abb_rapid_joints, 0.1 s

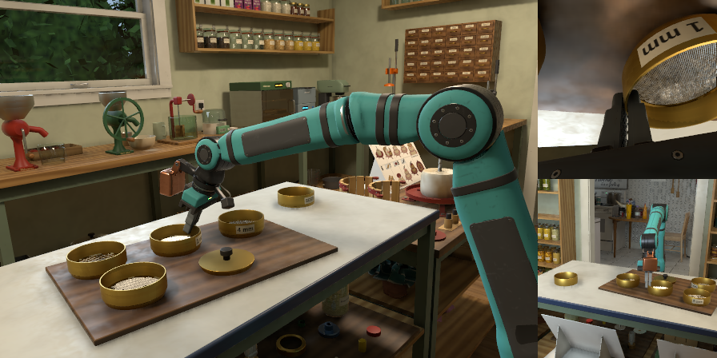R joints -13 15 89 6 50 -13, 879 207 906, 41 17 -90, -40 92 0, 4. Camera -49 770 1283, 72 -66 -23, -68 -73 -4
MoveAbsJ [-13.1,15.3,88.8,5.6,49.9,-13.0], vmax, fine, tool0;
g_MoveTo 3.9;

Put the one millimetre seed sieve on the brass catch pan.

MoveAbsJ [-12.4,14.8,87.3,5.2,52.0,-12.3], vmax, fine, tool0;
g_MoveTo 0.0;
